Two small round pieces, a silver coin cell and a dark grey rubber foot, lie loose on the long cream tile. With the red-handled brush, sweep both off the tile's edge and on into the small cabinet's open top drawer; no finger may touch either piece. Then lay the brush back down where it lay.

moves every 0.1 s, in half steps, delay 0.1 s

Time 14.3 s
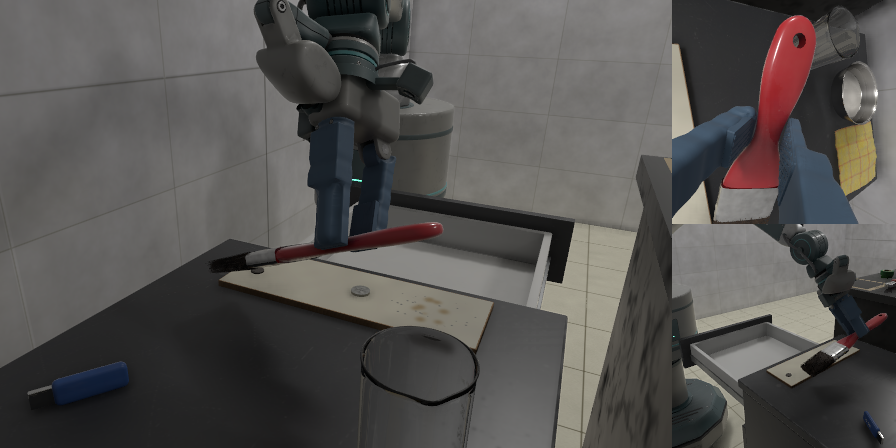C522 R501543355497577437426455449027e515457482

R479432506459540476500
R477440514460540478500
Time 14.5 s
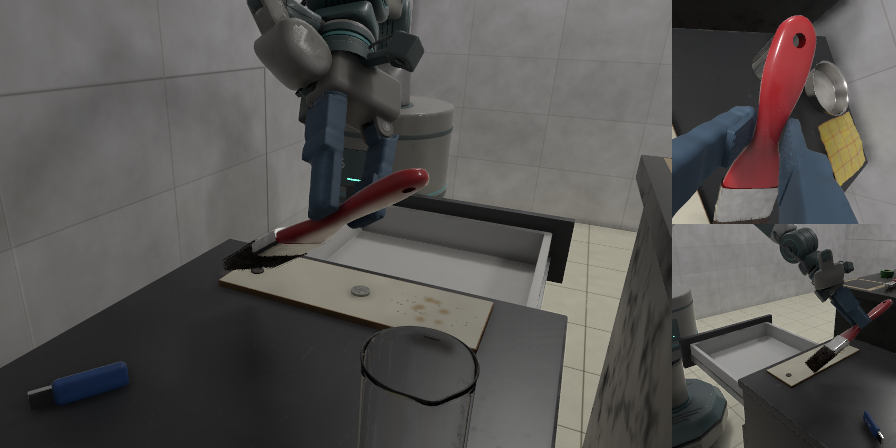C522 R499534355492564424414457473027e516448487

R480446522462538478500
R483452530462536480500
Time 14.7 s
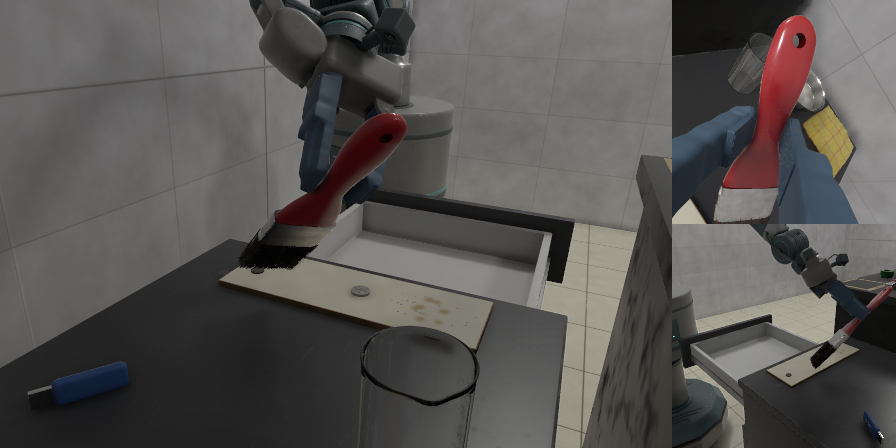C522 R497529357486553417408462492027e517443490

R488456535462534480500
R494462541462534482500
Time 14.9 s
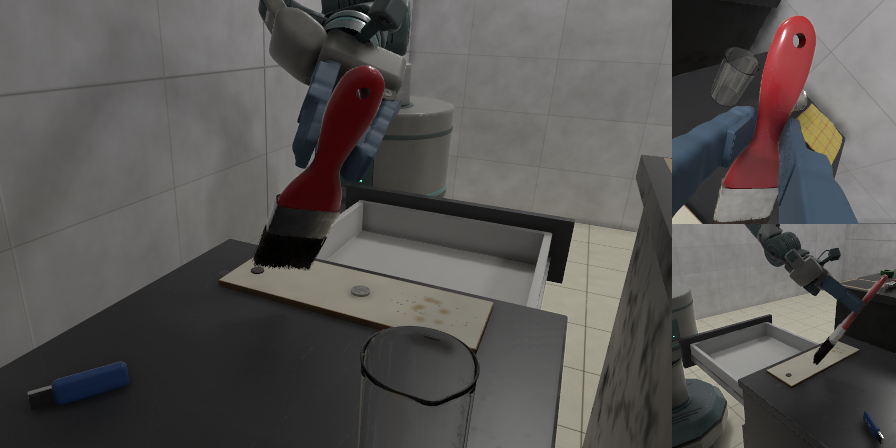C522 R496525359480545413406467505027e518441492

R501466544462532484500
R509474547463530488500
